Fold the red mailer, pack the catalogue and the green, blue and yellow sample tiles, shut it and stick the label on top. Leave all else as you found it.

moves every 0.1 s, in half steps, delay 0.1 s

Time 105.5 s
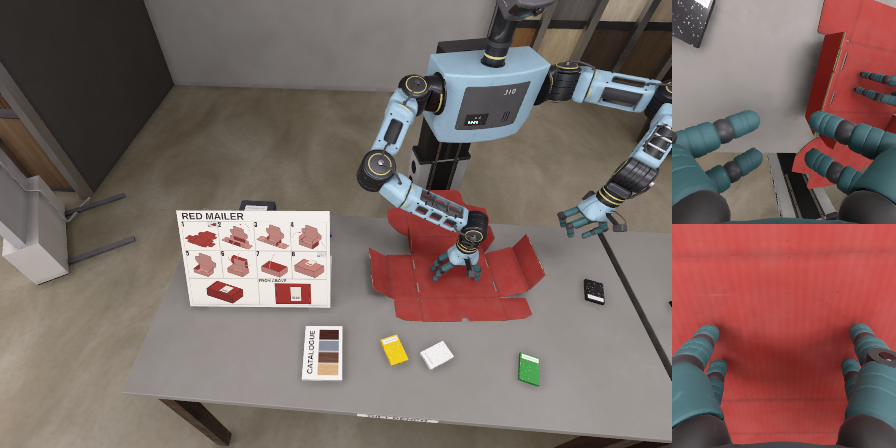C550 R595746402500600500400500500112t519435631i519565631m481565631r481435631e529666432 L669706409474597496404474486035t519526610i519474610m481474610r481526610e731638469

R550508502500492500500 L502516453501500494500
R556508500500490500500i500498501 L503518447
R560508500500490500500i500497501m500498501 L503518444499500496500
R559508501500490500500i500496501m500497501 L503518447499500496500
R560508502500490500500m500496501 L503518447499500496500e461502461
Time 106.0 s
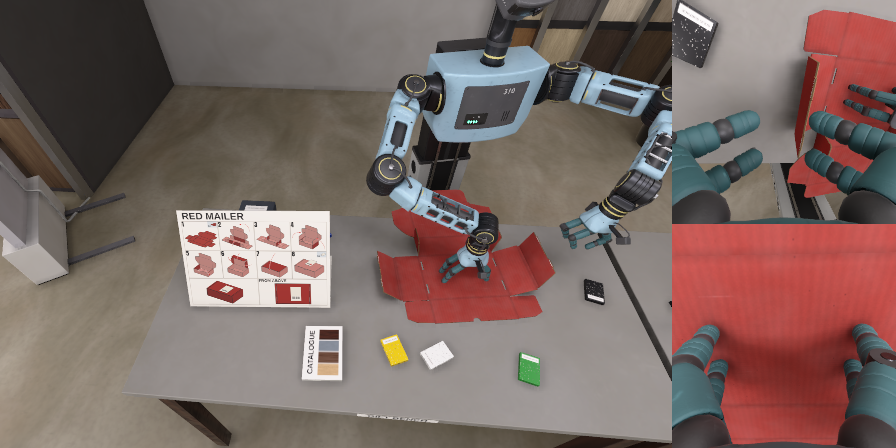C550 R604747402500600500400500495112t519435631i519568630m481567630r481436631e537668429 L670710400477597497404477486035t519526610i519474610m481474610r481526610e726640463

R558508504500490500500i500495502e557506487 L502518450499500496500e459504465
R560508502500490500500i500494502m500495502 L504518449498500494500
R559508501498490501500 L504518449498500494500
R559508501498490501500m500494502 L503518447498500494500
R556508500500492500500t500500501i500493502m500494502 L502516450499500496500
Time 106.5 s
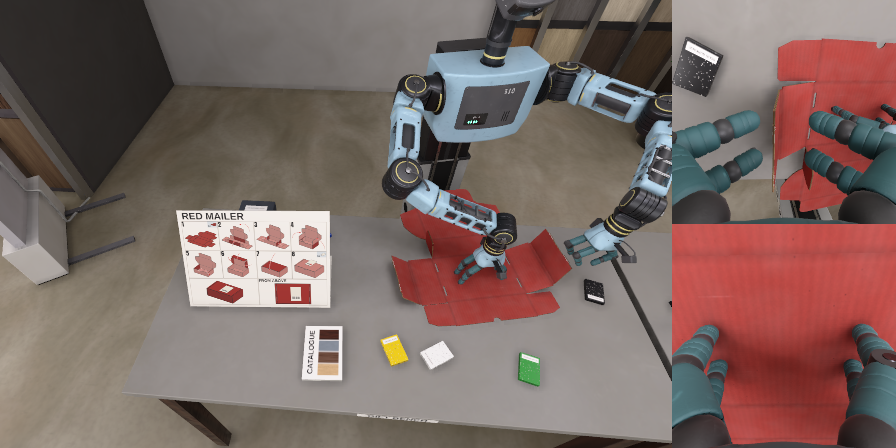C550 R616747402500600500401500489112t519435631i519567630m481567630r481435631e548669427 L670714389480598498403480486035t519526610i519474610m481474610r481526610e718641455

R541508503500494500500r500499500 L501512466
hold
R508508504m500494503
Ri500494503
L501498502
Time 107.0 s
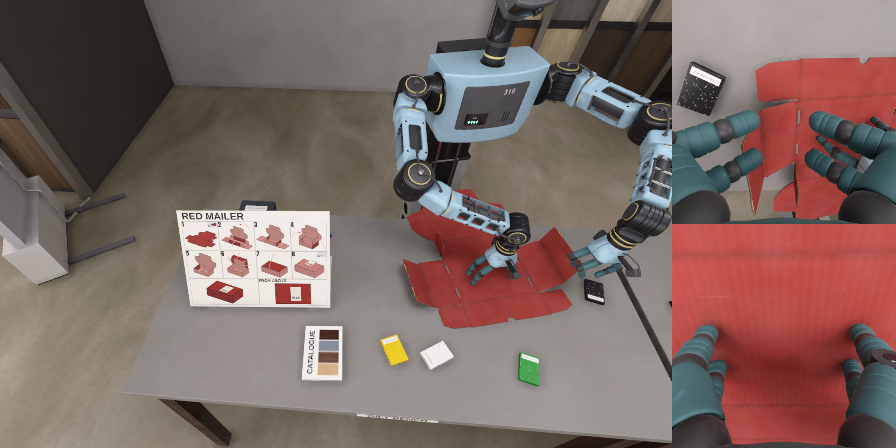C550 R624747401500600500401500485112t519434631i519565630m481566631r481434631e554670427 L671716382482598498403482486035t519526610i519474610m481474610r481526610e712644451

Rm500494502
Rt500501500r500501500
hold
Ri500494502m500494502
R499502503t500506500i500492501m500491501r500506500
R499466503t500512500i500488500m500487500r500512500
R497426502t500512500i500488500r500513500
